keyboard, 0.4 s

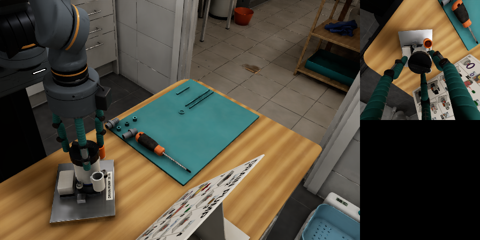R -176 519 471, 0 100 0, 65 0 76, 73. Base. Camera 672, 5 65 75, 100 -8 0

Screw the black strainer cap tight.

> q45
